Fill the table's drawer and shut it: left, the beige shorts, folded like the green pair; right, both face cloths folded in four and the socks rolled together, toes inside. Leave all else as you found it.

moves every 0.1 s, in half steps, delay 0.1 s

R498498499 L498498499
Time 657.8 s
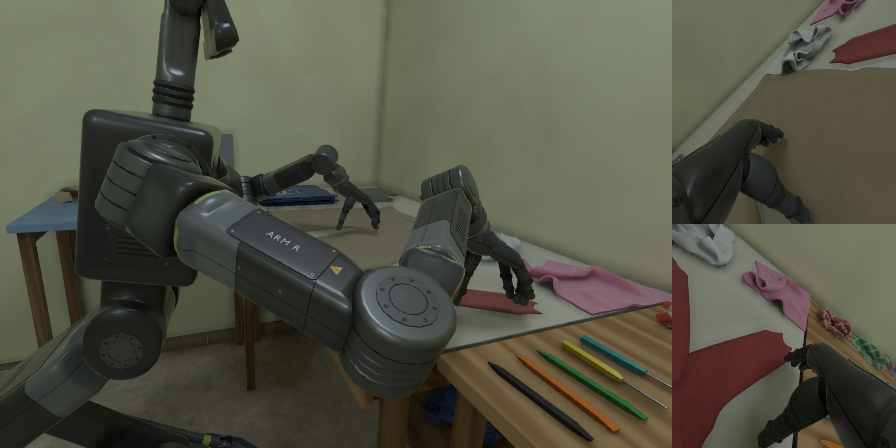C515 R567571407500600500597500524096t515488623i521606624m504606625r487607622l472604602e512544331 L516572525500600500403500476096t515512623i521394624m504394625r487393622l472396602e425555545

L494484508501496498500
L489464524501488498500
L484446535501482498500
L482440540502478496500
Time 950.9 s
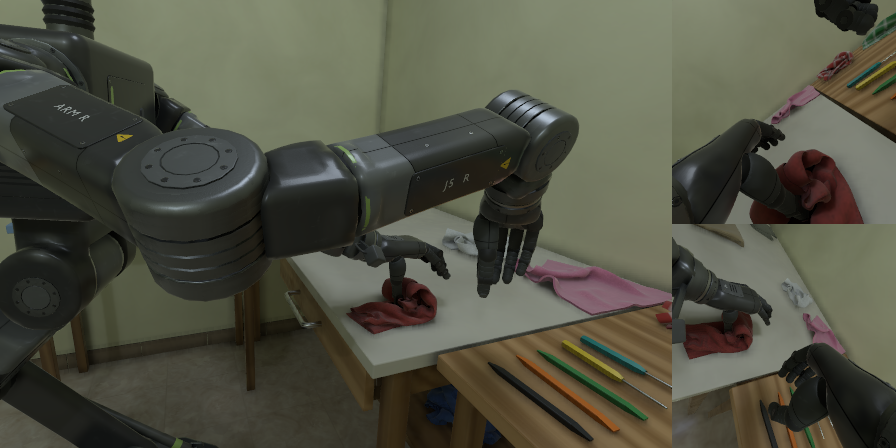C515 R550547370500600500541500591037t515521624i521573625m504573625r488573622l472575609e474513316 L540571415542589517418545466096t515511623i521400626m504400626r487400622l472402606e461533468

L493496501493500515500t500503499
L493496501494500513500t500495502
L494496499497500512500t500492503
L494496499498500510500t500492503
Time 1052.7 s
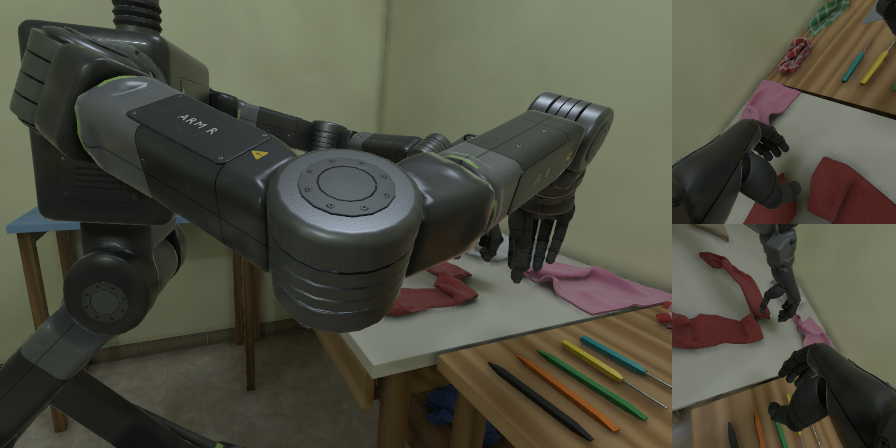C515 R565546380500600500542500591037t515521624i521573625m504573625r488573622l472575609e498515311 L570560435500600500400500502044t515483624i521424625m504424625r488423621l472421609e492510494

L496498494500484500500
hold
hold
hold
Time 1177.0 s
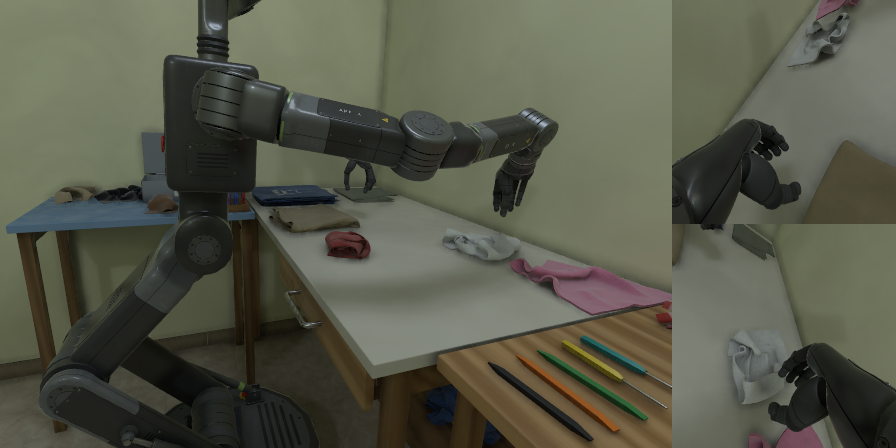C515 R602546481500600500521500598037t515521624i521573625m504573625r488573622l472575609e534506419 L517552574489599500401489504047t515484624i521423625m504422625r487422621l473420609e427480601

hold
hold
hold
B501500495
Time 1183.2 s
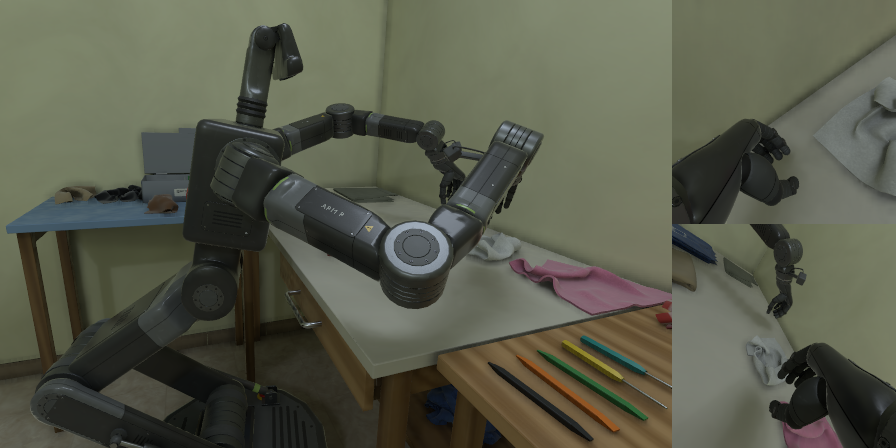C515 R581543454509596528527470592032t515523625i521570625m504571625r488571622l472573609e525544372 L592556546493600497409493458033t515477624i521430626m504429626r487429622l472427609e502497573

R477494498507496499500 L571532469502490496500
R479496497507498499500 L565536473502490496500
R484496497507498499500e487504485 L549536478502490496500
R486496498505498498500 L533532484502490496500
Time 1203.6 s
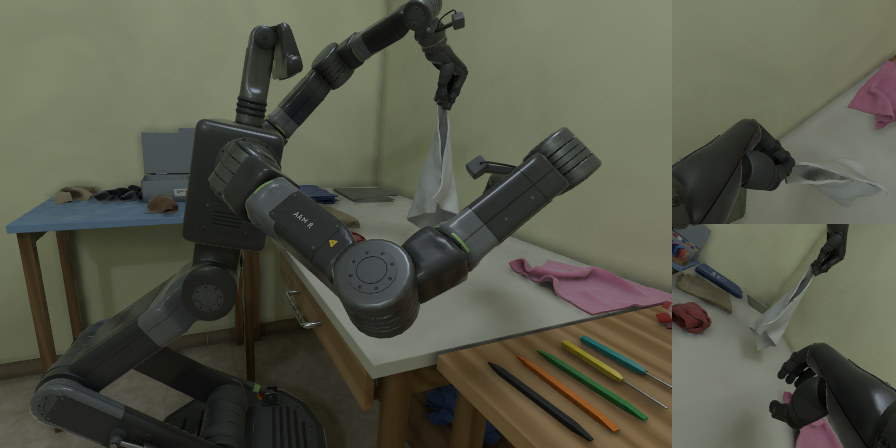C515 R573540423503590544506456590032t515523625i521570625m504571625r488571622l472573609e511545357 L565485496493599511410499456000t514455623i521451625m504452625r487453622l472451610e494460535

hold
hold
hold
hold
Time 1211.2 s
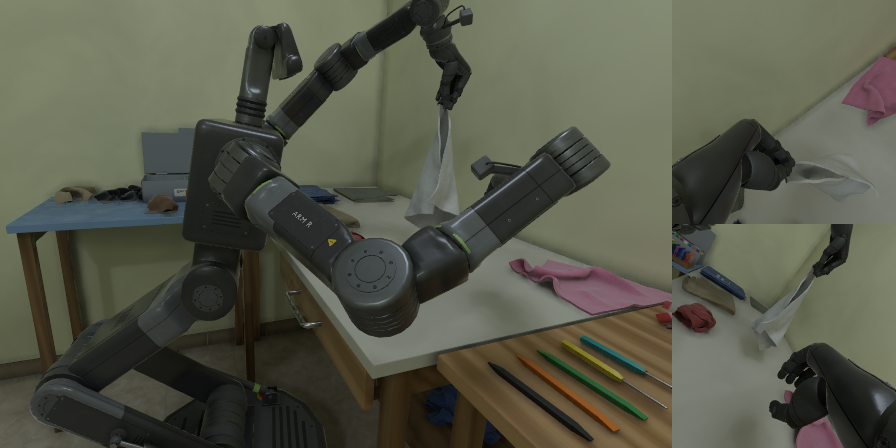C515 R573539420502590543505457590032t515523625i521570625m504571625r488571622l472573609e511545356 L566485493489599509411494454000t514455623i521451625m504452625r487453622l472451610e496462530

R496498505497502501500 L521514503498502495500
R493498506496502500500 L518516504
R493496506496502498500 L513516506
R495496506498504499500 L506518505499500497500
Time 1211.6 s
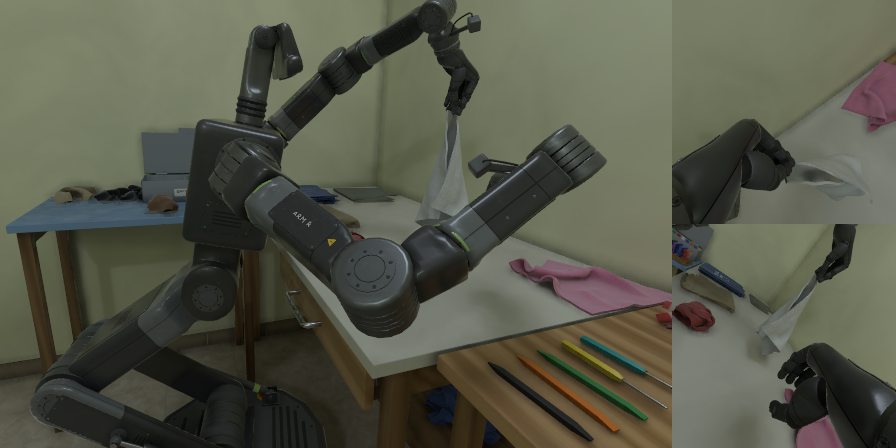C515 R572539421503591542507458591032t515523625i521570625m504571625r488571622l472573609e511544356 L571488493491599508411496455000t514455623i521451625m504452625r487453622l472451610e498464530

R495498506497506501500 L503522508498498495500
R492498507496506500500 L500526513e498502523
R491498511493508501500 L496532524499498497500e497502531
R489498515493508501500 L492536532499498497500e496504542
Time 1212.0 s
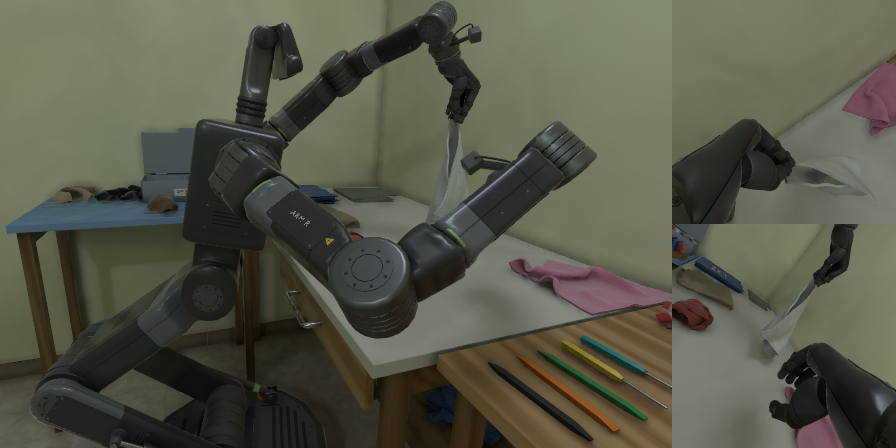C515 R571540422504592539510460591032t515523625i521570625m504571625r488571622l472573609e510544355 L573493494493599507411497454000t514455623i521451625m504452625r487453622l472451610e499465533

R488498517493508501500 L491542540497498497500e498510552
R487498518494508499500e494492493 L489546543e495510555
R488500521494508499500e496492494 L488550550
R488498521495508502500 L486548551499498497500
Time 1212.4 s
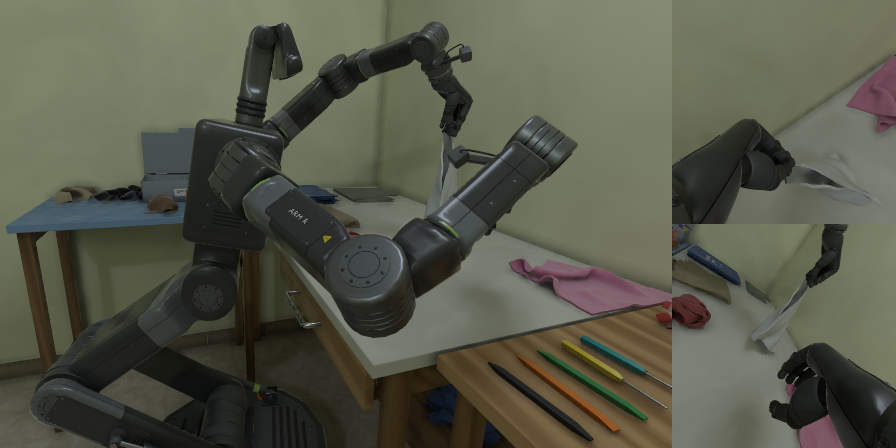C515 R570540425506594534516465592032t515523625i521570625m504571625r488571622l472573609e509543354 L572502501495600506412498453000t514455623i521451625m504452625r487453622l472451610e498466544

R486500522495508502500 L485550552
R485500524493508501500 L487552553499498497500
R487500523493508501500 L486548551499498497500
R487500523493508501500 L487546549497498497500
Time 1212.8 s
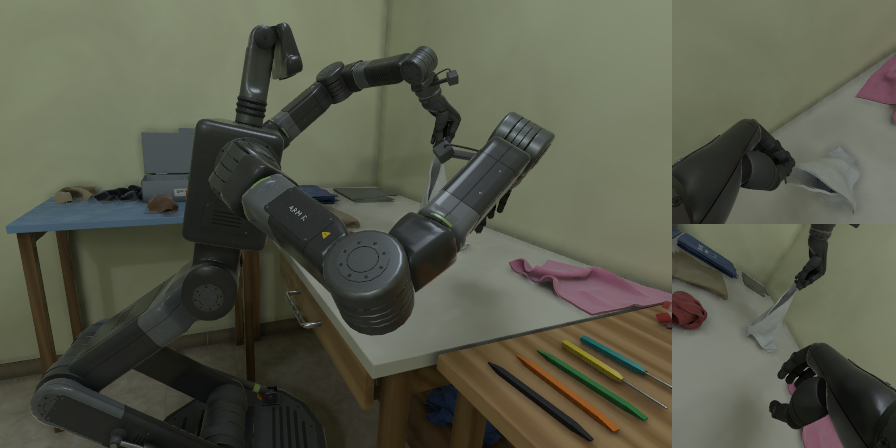C515 R567540429507595530521470593032t515523625i521570625m504571625r488571622l472573609e509542353 L569513512496600506412500452000t514455623i521451625m504452625r487453622l472451610e495470556

R487498525496508500500 L488542545
R486500526496508500500 L489544543498498499500e486518540
R487500529495510502500 L487542543498498499500e485516537
R486500531494510504500 L487540543e485518537
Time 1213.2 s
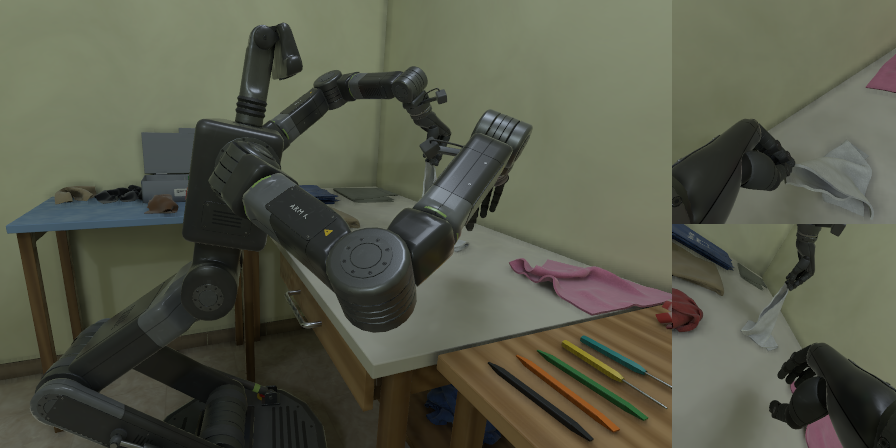C515 R565541433508596525527474593032t515523625i521570625m504571625r488571622l472573609e509541354 L567523521498600504413500451000t514455623i521451625m504452625r487453622l472451610e493474566

R485500533493510501500 L489540543498498499500e485520537
R485502533493510501500 L489542543
R487502534495510502500 L487538543496498498500
R486502535494510504500 L487540543
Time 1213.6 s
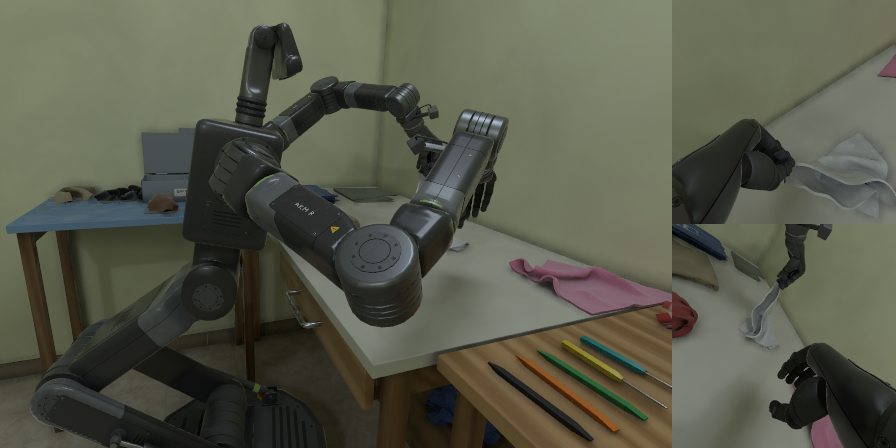C515 R563542439508598520534479591032t515523625i521570625m504571625r488571622l472573609e512540356 L565532529499600503413500450000t514455623i521451625m504452625r487453622l472451610e489478574

R484502535495508502500 L487540543
R484500535495508502500 L487538543498498499500
R485502533495510502500 L487536543
R488502532495510502500 L488538541498498499500
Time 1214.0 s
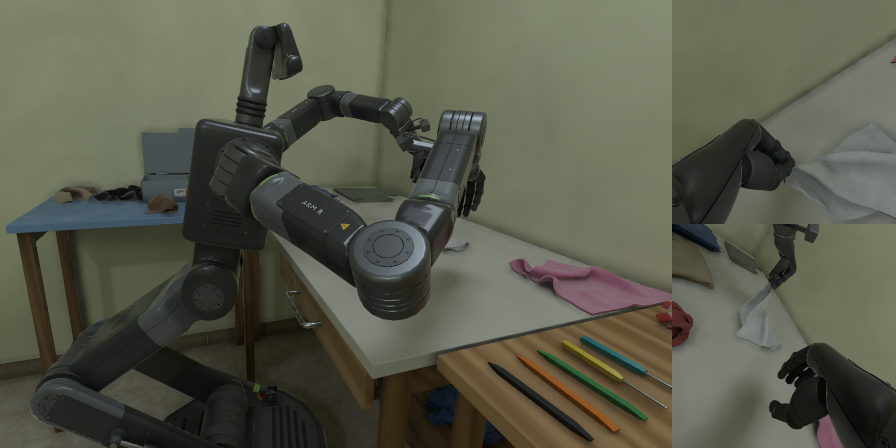C515 R560542446507599516541483590032t515523625i521570625m504571625r488571622l472573609e516540359 L563540538499600501414500449000t514455623i521451625m504452625r487453622l472451610e486483581

R489502530495508502500 L489538539e482520525
R487502529495508502500 L491538540498498499500
R487502529495508502500 L490536537
R487502529497508503500 L489536539501498498500
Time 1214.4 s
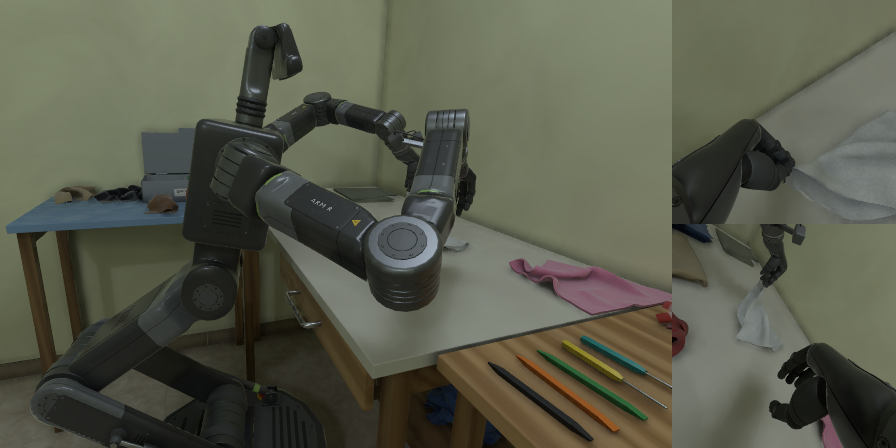C515 R558543453506599511547487587032t515523625i521570625m504571625r488571622l472573609e520539364 L561549546500600500414500448000t514455623i521451625m504452625r487453622l472451610e482488587

R489502528497508503500 L489534539501498498500
R489502528495508502500 L490534537500498500500
R489502528496506500500 L490536537500498500500
R488502525497506501500 L490536537500498500500e484516515
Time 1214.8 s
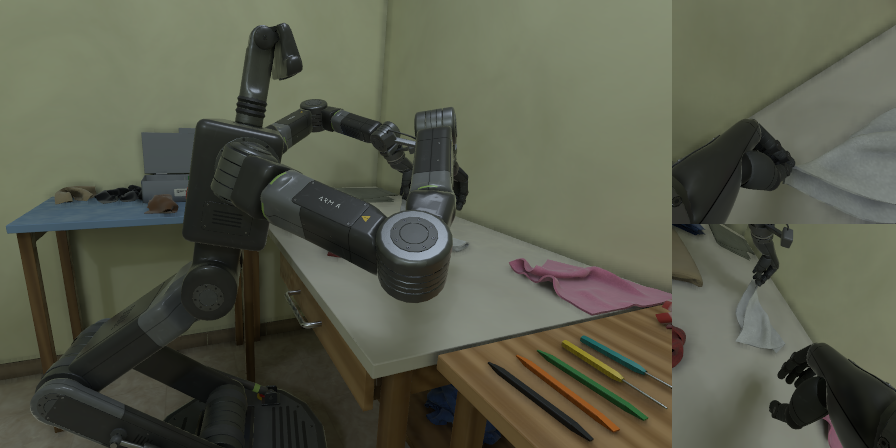C515 R555544459504600508552491585032t515523625i521570625m504571625r488571622l472573609e524539369 L559557554500600500415500447000t514455623i521451625m504452625r487453622l472451610e478493592

R488502525497508503500 L489532534500498500500e485516513
R489502524497508503500 L490530533500498500500e486526516
R493502516 L492522523e490524513
R498498505 Le496508505
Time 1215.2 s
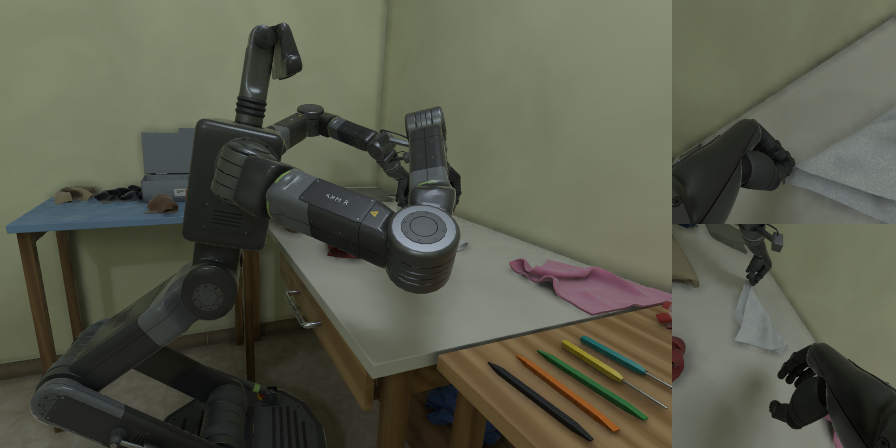C515 R553546464503600505557494582032t515523625i521570625m504571625r488571622l472573609e528538375 L557564562500600500416500446000t514455623i521451625m504452625r487453622l472451610e474498596

hold
hold
hold
hold
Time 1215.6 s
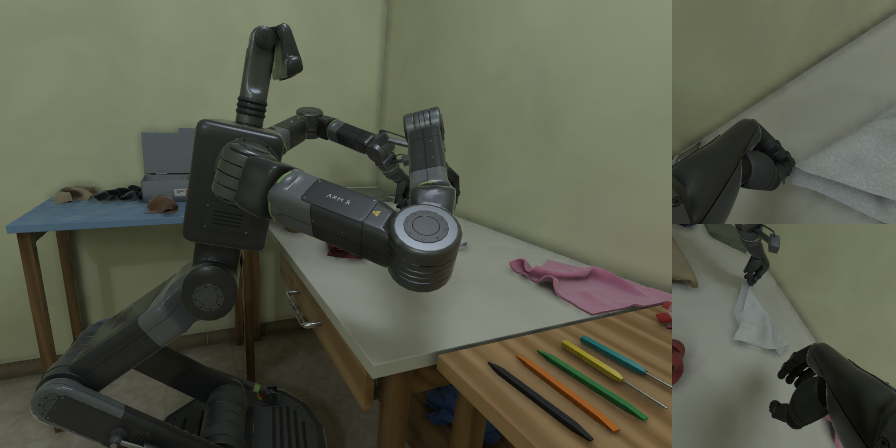C515 R553546465503600505557494582032t515523625i521570625m504571625r488571622l472573609e528538375 L557565563500600500416500446000t514455623i521451625m504452625r487453622l472451610e473499596

L499498497
R499500497
hold
hold
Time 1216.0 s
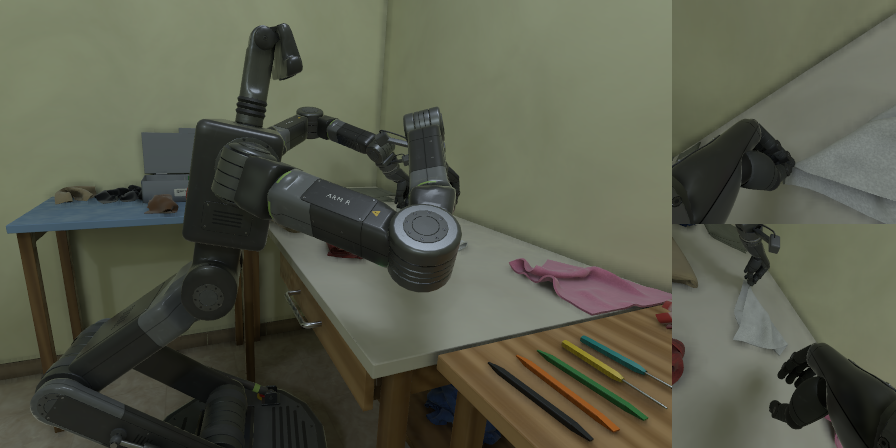C515 R553546465503600505557494582032t515523625i521570625m504571625r488571622l472573609e528538375 L557565563500600500416500446000t514455623i521451625m504452625r487453622l472451610e474499596

hold
R493508530500506500500t500502500i500499500r500497500l500497500
R490518561501512498500t501508498i500496499m500498499
R489524576501514498500t500503500i500498500m500498500r500498500l500498500
R490526575501516498500t500504499i500498500m500499500l500499500
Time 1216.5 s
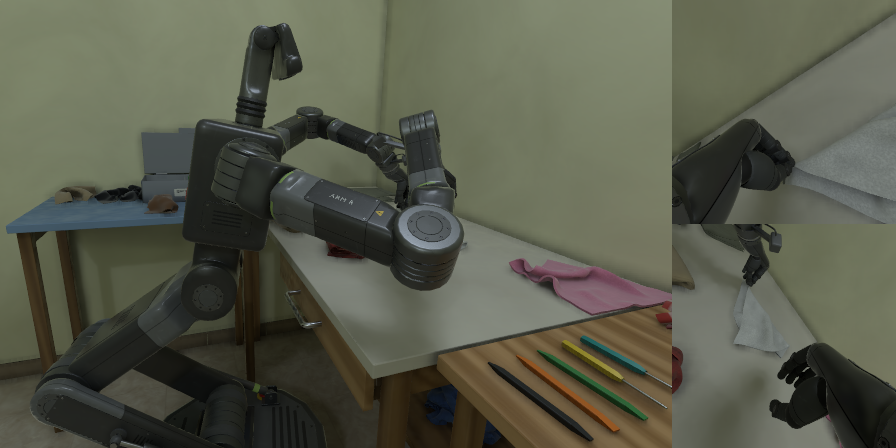C515 R552548470503600505560494580028t515526624i521569625m504570625r488569622l472571609e531539380 L557565563500600500416500446000t514455623i521451625m504452625r487453622l472451610e474499596

R489526568501516498500t501510498i500495499m500498500
R489526563503514497500t501500500i500499500m500500501 L499496497
R490526557503514497500t500495501i500501500m500498500e511508553
R491528553503514497500i500503501
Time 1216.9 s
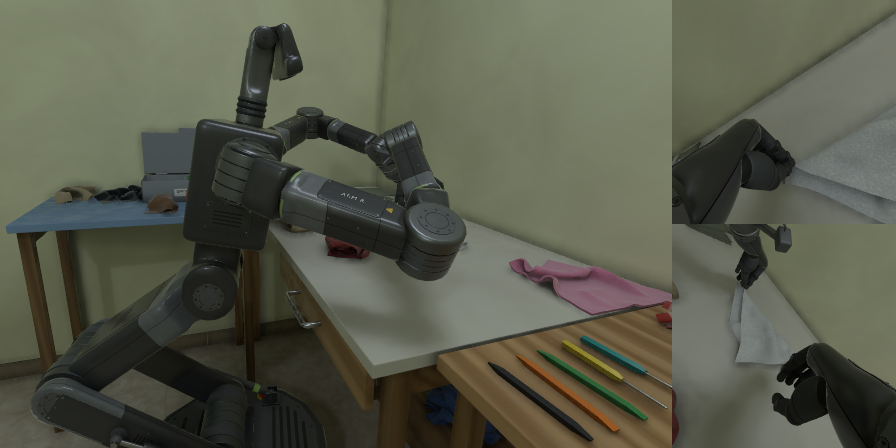C515 R551553485505600505568493573018t516534623i521565625m504568625r488568622l472570609e535542394 L557565563500600500416500446000t514455623i521451625m504452625r487453622l472451610e474499596

R492526547502514496500m500499500
R492530542501514498500
R492526538501516498500
R491528533503514499500
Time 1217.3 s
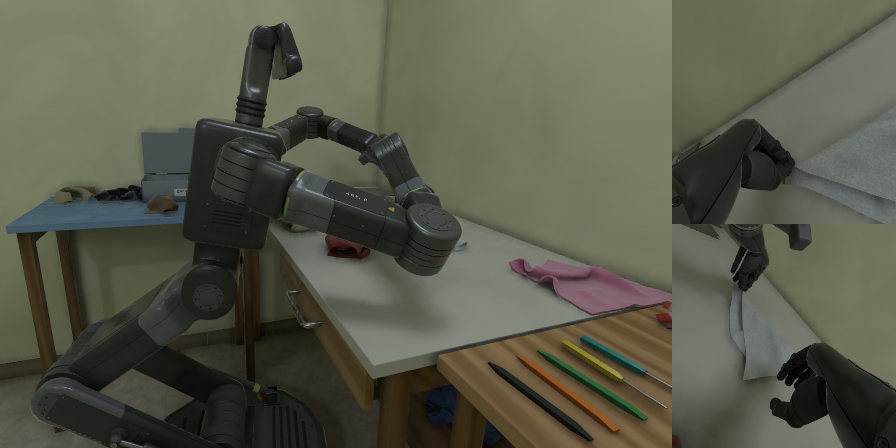C515 R549560496507600505575491565026t515526624i521568626m504567625r488568622l472570609e536544404 L557565563500600500416500446000t514455623i521451625m504452625r487453622l472451610e474499596

R494528528503512499500
R496530524501510498500
R495530522501508498500
R494530519500508500500
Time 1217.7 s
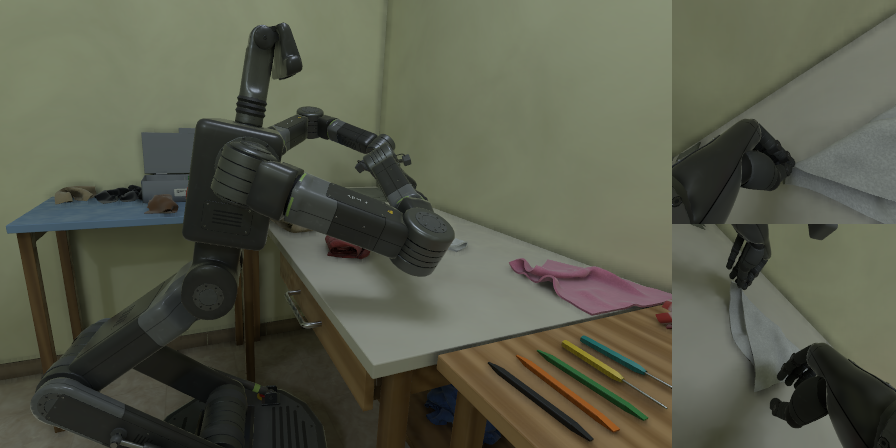C515 R548566502508600506581490558026t515526624i521568626m504567625r488568622l472570609e536548411 L557565563500600500416500446000t514455623i521451625m504452625r487453622l472451610e474499596

R495530515500508500500
R497528512500508500500
R498518505
R497506501
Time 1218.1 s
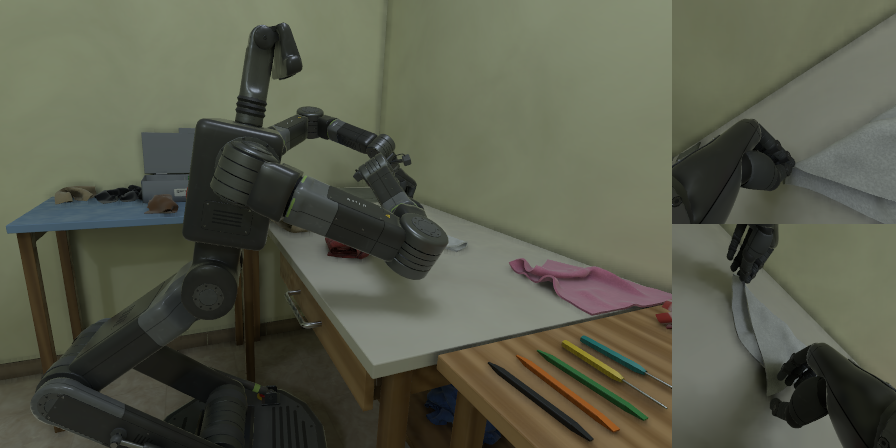C515 R548573506508600505584490553026t515526624i521568626m504567625r488568622l472570609e535551416 L557565563500600500416500446000t514455623i521451625m504452625r487453622l472451610e474499596

hold
hold
R496502498
R496506498501500498500
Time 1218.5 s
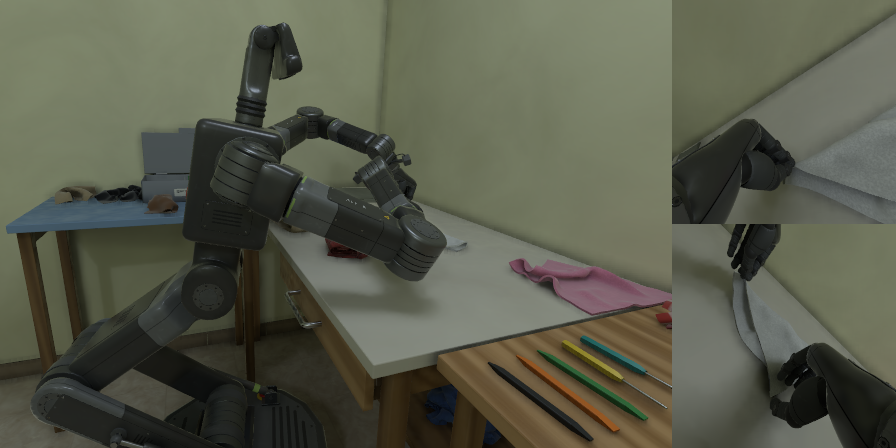C515 R547574507508600505584490553026t515526624i521568626m504567625r488568622l472570609e534552416 L557565563500600500416500446000t514455623i521451625m504452625r487453622l472451610e474499596

R495508498
R496508498
R496508498
R496506498
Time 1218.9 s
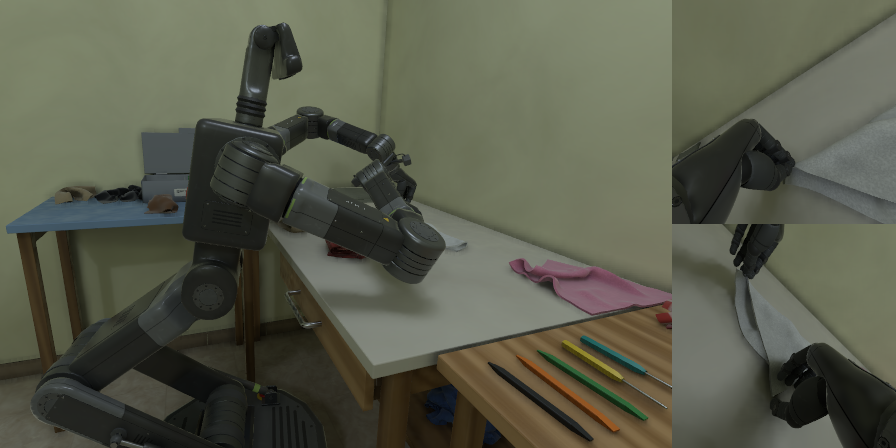C515 R547576507509599505584489553026t515526624i521568626m504567625r488568622l472570609e534553416 L557565563500600500416500446000t514455623i521451625m504452625r487453622l472451610e474499596

R496504498
R496502498
hold
hold
Ri500499499
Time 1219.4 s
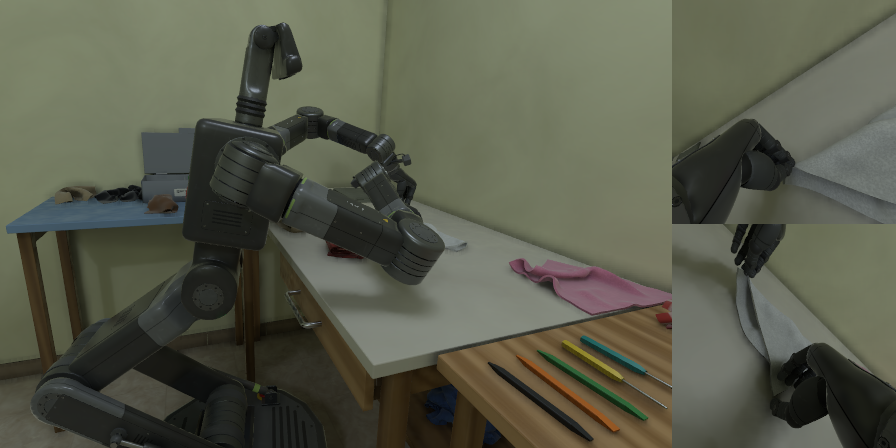C515 R546577507509599505584489553026t515526624i521568625m504568625r488568622l472570609e534554416 L557565563500600500416500446000t514455623i521451625m504452625r487453622l472451610e474499596

hold
hold
R499502497i500499500
hold
hold
R499502497500500500500
hold
Ri500499501
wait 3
Rt500502500i500495499m500497500r500497500l500497500
Rt500504500i500493499m500495500r500495500l500495500
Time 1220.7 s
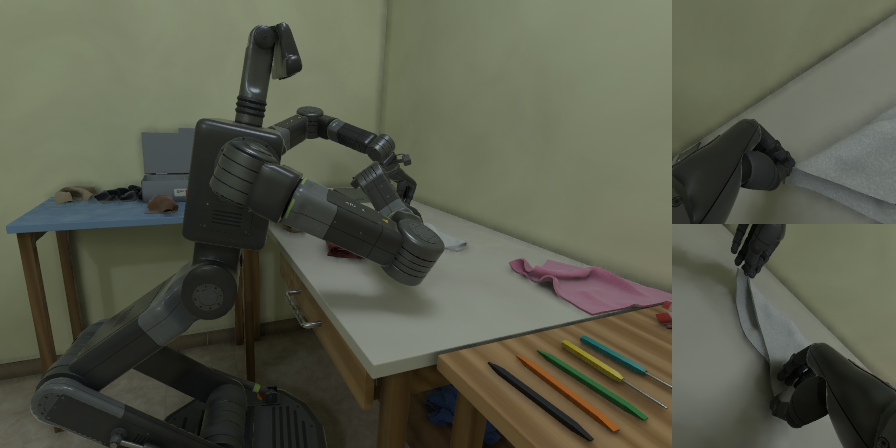C515 R547577507510599506584489553026t515526624i521567626m504567625r488568622l472570609e534554415 L557565563500600500416500446000t514455623i521451625m504452625r487453622l472451610e474499596

Rt500504500m500495500r500495500l500495500
Rt500504500i500494500m500495500r500495500l500495500
Rt500504500i500495500m500495500r500495500l500495500
R495504496i500494500m500495500r500495500l500495500
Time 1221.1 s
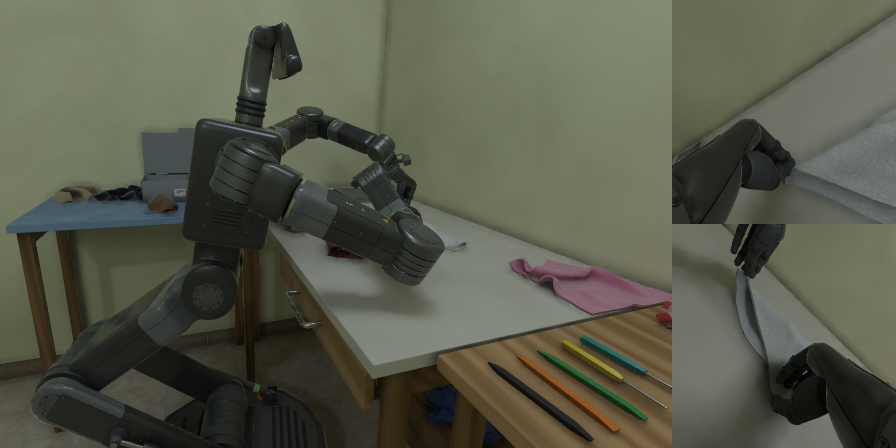C515 R547577507510599506584489553015t515531624i521561626m504561625r488562622l472563609e534554415 L557565563500600500416500446000t514455623i521451625m504452625r487453622l472451610e474499596

R494504495t500504500i500493499m500495500r500495500l500495500
R494502495t500504500i500493499m500495500r500495500l500495500
R494504495t500504500i500493499m500495500r500495500l501495500
R494504493t500504500i500494500m500495500r500495500l501495500
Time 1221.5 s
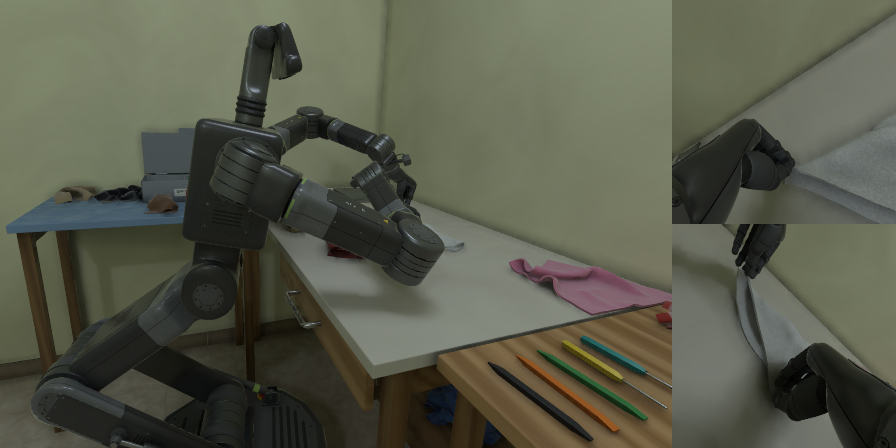C515 R546576507510599506584489553005t516536624i521556626m504555625r488555622l472557609e534554415 L557565563500600500416500446000t514455623i521451625m504452625r487453622l472451610e474499596

R494504493t499504500i500494499m500495500r500495500l500495500
R494502493t499505500i500498499m500494500r500495500l500495500
R494504495t500505500m500495500r500496500l500496500
R494504495t500505500
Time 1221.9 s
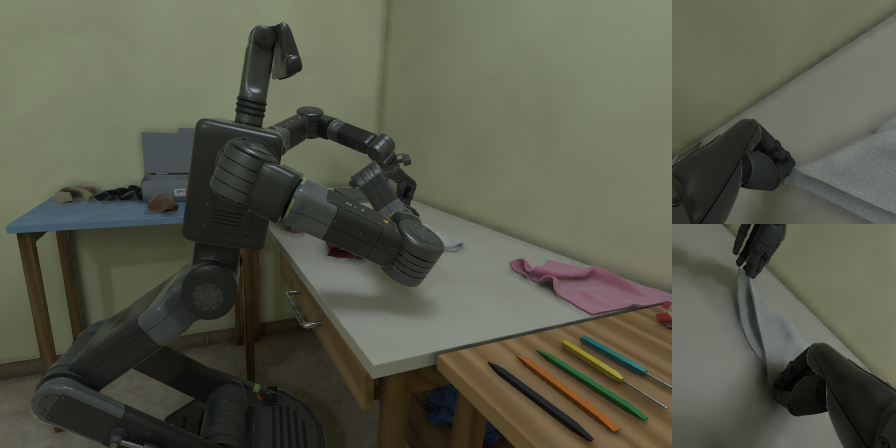C515 R545576506510599506584489553000t515540625i522554626m504549626r488549622l472551609e533554415 L557565563500600500416500446000t514456623i521451625m504452624r487453622l472451610e474499596

R493502492t500505500
Rt500505499
Rt501512495i499490497m500495497
R499504497t502523489i498484494m501492495
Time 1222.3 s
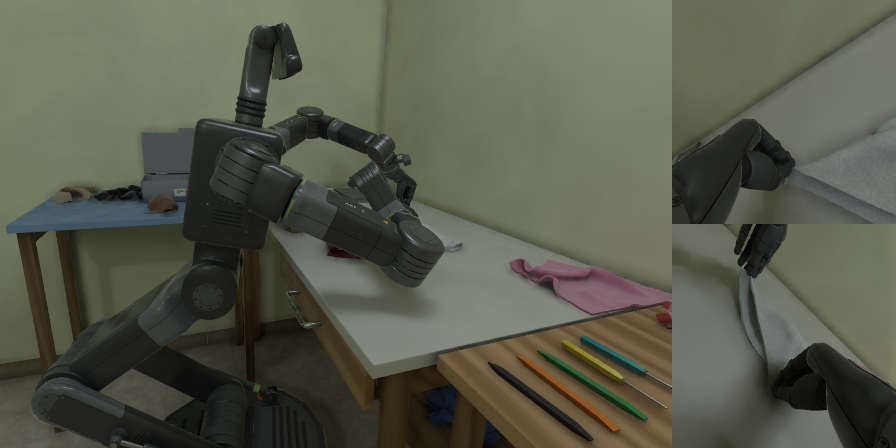C515 R544577506510599506584489553000t515544625i522555626m504548626r488547622l472549609e533554415 L557565563500600500416500446000t514456623i521451625m504452624r487453622l472451610e474499596

R499502497500500500500t504530483i498480491m501490494
R499502497
hold
Rt504525486
hold
